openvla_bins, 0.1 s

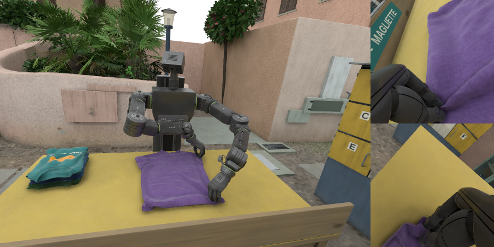R 82 196 1097, -5 94 33, 100 6 -3, 1, tips 13 30 105, 18 44 106, 4 44 105, -11 40 103, -23 39 91. L 117 314 763, -9 95 31, 79 -13 60, 0, tips 12 -32 105, 17 -44 106, 4 -42 105, -11 -38 102, -24 -40 92. Base. Camera 1329, 7 -94 -32

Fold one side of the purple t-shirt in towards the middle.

127 122 126 128 128 129 0 128 128 128 128 128 128 128 128 128 128 128 128 128 128 128 128 125 126 128 128 128 0 128 128 128 128 128 128 128 128 128 128 128 128 128 128 128 128 128 128
